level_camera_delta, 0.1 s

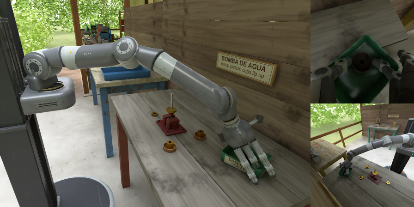R 371 485 603, 53 85 -2, -2 -1 -100, 54, tips 0 -40 175, 30 100 174, 0 36 178, -30 102 173. Camera 1334, 0 40 92, 100 -1 0

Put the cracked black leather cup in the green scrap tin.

R500495500501501500503t500498500i500500500m500501500r500499500
